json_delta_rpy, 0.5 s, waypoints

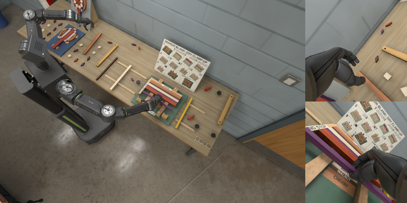R 556 -562 69, 13 4 -99, 95 27 14, 7, tips 13 28 104, 20 48 105, 5 47 105, -9 36 47, -18 35 43. L 524 287 231, 0 0 -100, -100 0 0, 40, tips 13 -13 104, 20 -66 105, 5 -65 105, -9 -34 55, -18 -33 50. Base. Camera 158 -966 1355, 26 30 -92, 75 -66 0

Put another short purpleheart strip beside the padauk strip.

{"right": {"position": {"x": -1.8, "y": 4.1, "z": -15.1}, "rotation": {"roll": -0.2, "pitch": -0.1, "yaw": -0.1}, "grip": 0.11, "thumb": {"thumb_x": -0.1, "thumb_y": -1.4, "thumb_z": 0.1}, "index": {"index_x": 0.0, "index_y": 1.1, "index_z": 0.2}, "middle": {"middle_x": 0.2, "middle_y": 1.0, "middle_z": 0.0}, "ring": {"ring_x": -0.1, "ring_y": 0.2, "ring_z": -0.3}, "little": {"little_x": 0.5, "little_y": -0.8, "little_z": 0.6}}, "left": {"position": {"x": -0.9, "y": 0.1, "z": 0.5}, "rotation": {"roll": -0.1, "pitch": 0.0, "yaw": 0.0}, "thumb": {"thumb_x": 0.0, "thumb_y": 0.1, "thumb_z": -0.3}, "index": {"index_x": 0.0, "index_y": -0.3, "index_z": -0.2}, "ring": {"ring_x": 0.0, "ring_y": 0.0, "ring_z": -0.6}, "little": {"little_x": 0.2, "little_y": 0.0, "little_z": 0.1}}, "base": {"forward": -0.1, "left": -0.2, "turn_left": 0.0}}
